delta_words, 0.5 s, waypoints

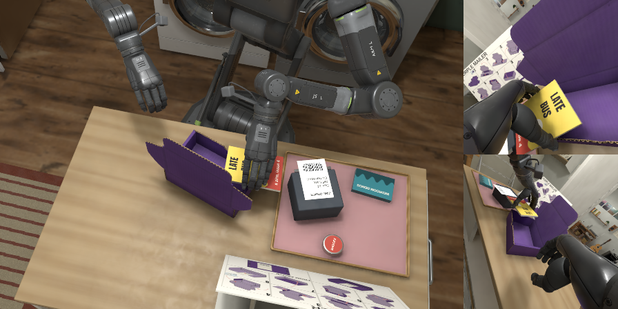R -149 1027 725, 13 97 -23, 47 -26 -84, 30, tips 15 24 124, 21 69 125, 4 69 125, -12 70 122, -28 72 109. L 97 1055 548, -7 99 -14, 13 14 98, 96, tips 15 12 123, 21 -106 124, 4 -105 126, -12 -105 122, -27 -98 106. Base. Camera 1988, 4 87 48, 100 -5 0

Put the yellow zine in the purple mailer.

R right 0t500500500i500499500m500499500l500500500 L left 95 down 19 away 21 tipnear 2 cw 22 close 9t500486503i499506502m500505501r500502500l500498499 B500500500
